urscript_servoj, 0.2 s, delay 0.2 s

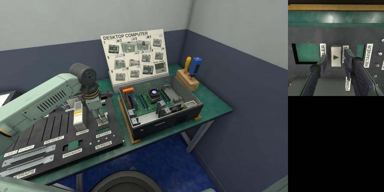R joints -67 98 81 119 79 94 37, 638 50 38, 0 0 -100, -100 -1 0, 38. Torso joints 612. Base. Camera 233 -30 512, 67 -26 -69, -36 -93 0
servoj([-1.1755, 1.7037, 1.4100, 2.0821, 1.3758, 1.6474, 0.6395])
rq_move(173)
set_torso([0.612])
set_base([0.000, 0.000, 0.0000])

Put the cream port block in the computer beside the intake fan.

servoj([-1.1787, 1.6856, 1.4404, 2.0944, 1.4062, 1.6270, 0.6362])
